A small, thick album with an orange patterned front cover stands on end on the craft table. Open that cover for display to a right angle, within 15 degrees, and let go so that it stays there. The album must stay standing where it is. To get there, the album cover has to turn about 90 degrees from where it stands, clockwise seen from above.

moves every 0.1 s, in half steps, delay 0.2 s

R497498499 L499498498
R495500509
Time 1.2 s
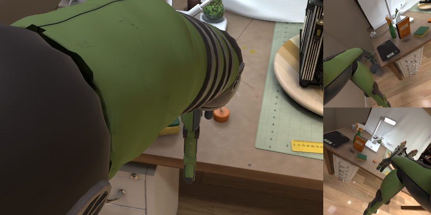C541 R512641388500600500518500598118t515472641i523610644m506610644e482539283 L389655422500600500482500402118t515527641i523390644m506390644e324544344

R488506527
R479512553499500498500
R470516578500500496500
R463520596 L497498499
R460522609500500496500
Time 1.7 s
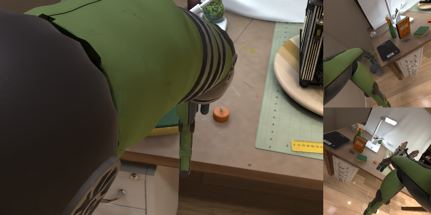C541 R509643395500600499518501598118t515472641i523610644m506610644e483541290 L389655422500600500482500402118t515527641i523390644m506390644e324544344

R456522617500500496500
R455522619500500496500
R455522619500500496500
R455522617500500496500
R455520617500500496500
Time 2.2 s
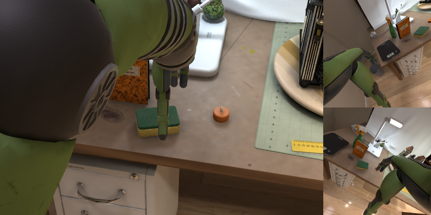C541 R501648420503600499518501598118t515472641i523610644m506610644e479548313 L389655422500600500482500402118t515527641i523390644m506390644e324544344

R455520617502500495500
R455522619501500493500
R455524619
R457526618500500496500
R458528616500500496500
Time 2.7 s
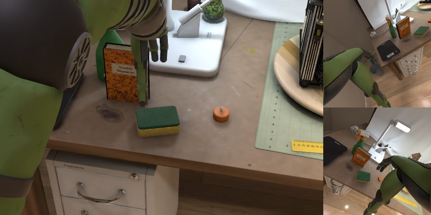C541 R491654447507600498518501598118t515472641i523610644m506610644e471561335 L389655422500600500482500402118t515527641i523390644m506390644e324544344

R460532609
R463536596500500496500
R470534576
R479530553
R487520532503500497500
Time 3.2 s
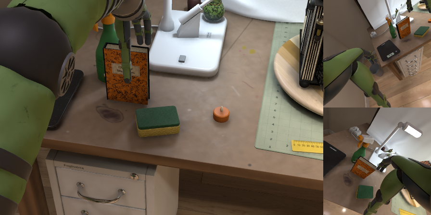C541 R483661470509600497519501598118t515472641i523610644m506610644e463582353 L389655422500600500482500402118t515527641i523390644m506390644e324544344

R496512515
R498504505
hold
R499498498
hold
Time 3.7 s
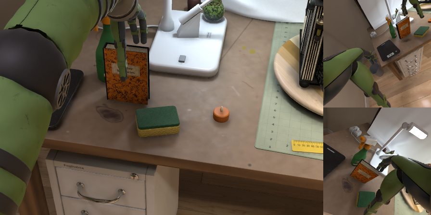C541 R481664474511599498519500598118t515472641i523610644m506610644e461588357 L389655422500600500482500402118t515527641i523390644m506390644e324544344

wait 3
R498496496
hold
R498496494
hold
hold
R499498498
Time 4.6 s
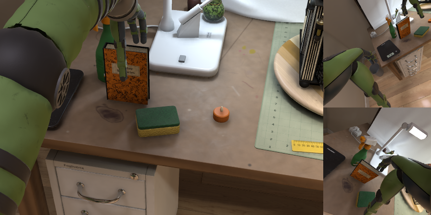C541 R481664474511599498519500598118t515472641i523610644m506610644e461587357 L389655422500600500482500402118t515527641i523390644m506390644e324544344

hold
R499500498
R499504498
R499506498
R501508497
R501508497500498500500
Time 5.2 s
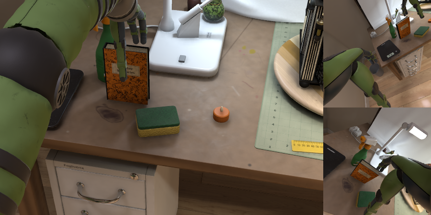C541 R481665474511599498519500598118t515472641i523610644m506610644e461587357 L389655422500600500482500402118t515527641i523390644m506390644e324544344

R501508497
R499510498
R499508498
R498508496
R500506496
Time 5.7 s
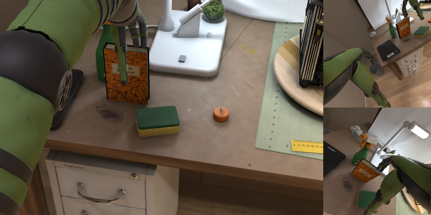C541 R481667474511599498518500598118t515472641i523610644m506610644e462589357 L389655422500600500482500402118t515527641i523390644m506390644e324544344

R498504496
R499502498
R499502498
R499502498
R499502498
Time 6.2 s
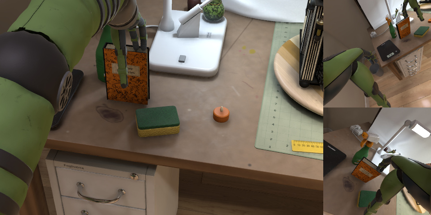C541 R481669474511599498518500598118t515472641i523610644m506610644e462589357 L389655422500600500482500402118t515527641i523390644m506390644e324544344

R499502498
hold
R498504496498500501500
R498506496
hold
R499498498500500500500
hold
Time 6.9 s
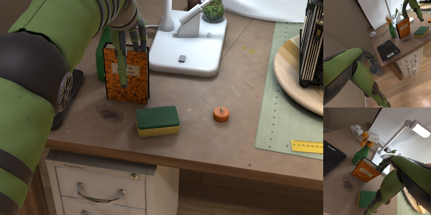C541 R481669474510599499518499598118t515472641i523611643m506611644e462589357 L389655422500600500482500402118t515527641i523390644m506390644e324544344

Ri500498501
hold
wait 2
R500496496498500501500
R500494496
R501494491i500499500
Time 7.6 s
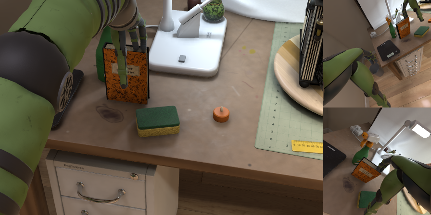C541 R481669474510599499518499598118t515472641i523610644m506611644e462589357 L389655422500600500482500402118t515527641i523390644m506390644e324544344

R497496488
R497496484i500501500
R496498480
R496498480
R495498483
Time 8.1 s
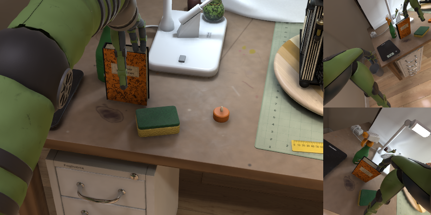C541 R481668472510599498518500598118t515472641i523611644m506611644e462586356 L389655422500600500482500402118t515527641i523390644m506390644e324544344

hold
R498498494
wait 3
R499500498
R498500496
R497502493500504500500
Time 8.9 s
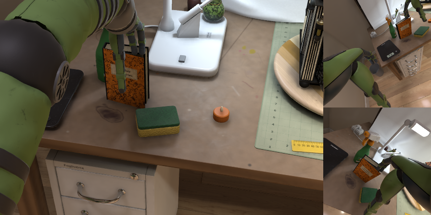C541 R481669470510599498518500598118t515472641i523611644m506611644e462584355 L389655422500600500482500402118t515527641i523390644m506390644e324544344

R492502486500506500500
R483504475500508500500
R474504465500512500500
R463504459500514500500
R453502457500518500500
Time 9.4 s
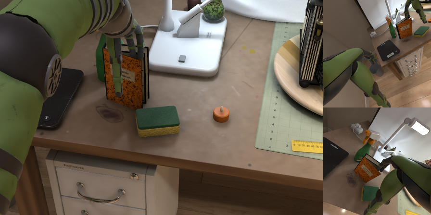C541 R479670466510599497522500598118t515472641i523611644m506611644e459580353 L389655422500600500482500402118t515527641i523390644m506390644e324544344

R443502459500518500500
R439498463500518500500
R435498471499518498500
R437498481499516498500
R443500490499514498500
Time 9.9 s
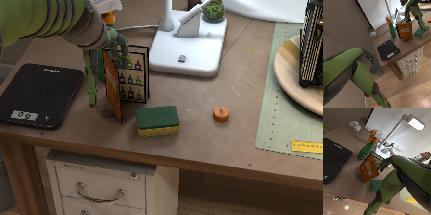C541 R467670458509600497535500594118t515472641i523611644m506611644e444571351 L389655422500600500482500402118t515527641i523390644m506390644e324544344

R455498496500512500500
R469498498
R480498498500506500500
R488498498
hold
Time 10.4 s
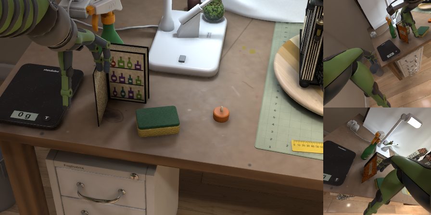C541 R458671457509599496542500591118t515472641i523611644m506611644e434571351 L389655422500600500482500402118t515527641i523390644m506390644e324544344

hold
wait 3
R505480496
R511460491
R519432474
R527418456
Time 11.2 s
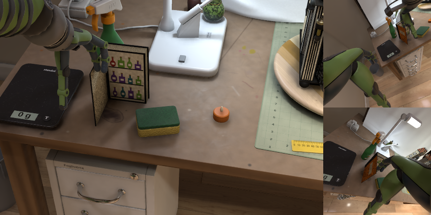C541 R457669457509599495543500590118t515472641i523611644m506611644e434570350 L389655422500600500482500402118t515527641i523390644m506390644e324544344

R530418437
R530430428
R520454435
R514474451
R505488472
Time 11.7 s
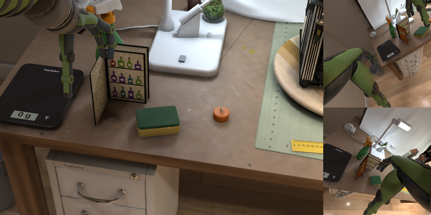C541 R463654447509599496543500590118t515472641i523611644m506611644e438556338 L389655422500600500482500402118t515527641i523390644m506390644e324544344

hold
hold
hold
hold
hold
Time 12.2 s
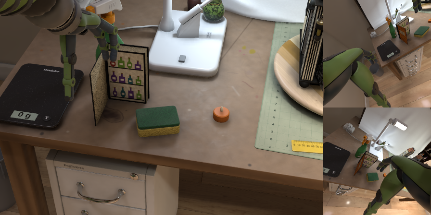C541 R464652442509599496543500590118t515472641i523611644m506611644e438554335 L389655422500600500482500402118t515527641i523390644m506390644e324544344

hold
hold
hold
hold
R501498497
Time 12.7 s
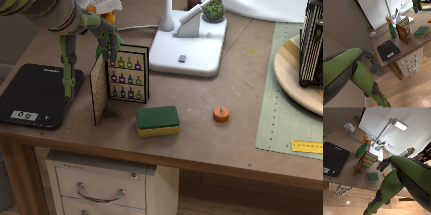C541 R464652442509599495543500590118t515472641i523611644m506611644e438554335 L389655422500600500482500402118t515527641i523390644m506390644e324544344

hold
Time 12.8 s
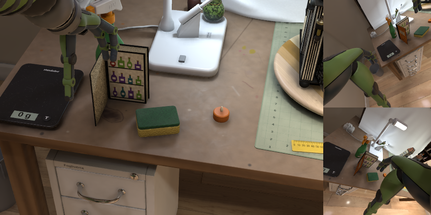C541 R464652442509599495543500590118t515472641i523611644m506611644e438554335 L389655422500600500482500402118t515527641i523390644m506390644e324544344

hold
hold
R499498498
done
